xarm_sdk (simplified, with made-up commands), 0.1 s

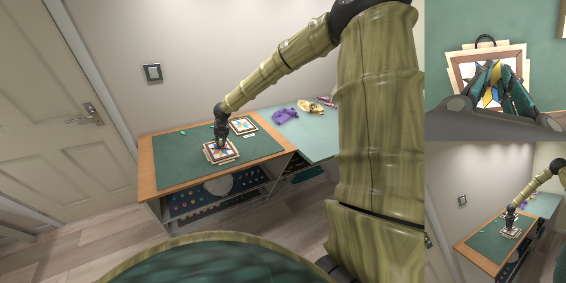R 739 -151 62, 13 -3 -99, -18 -98 0, 21. Base. Camera 133 -12 641, 73 -10 -68, -14 -99 0
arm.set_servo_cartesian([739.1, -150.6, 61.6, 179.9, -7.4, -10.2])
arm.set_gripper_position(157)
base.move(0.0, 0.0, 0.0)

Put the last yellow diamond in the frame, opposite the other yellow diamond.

arm.set_servo_cartesian([735.3, -150.3, 61.3, 179.9, -7.4, -10.2])
arm.set_gripper_position(121)
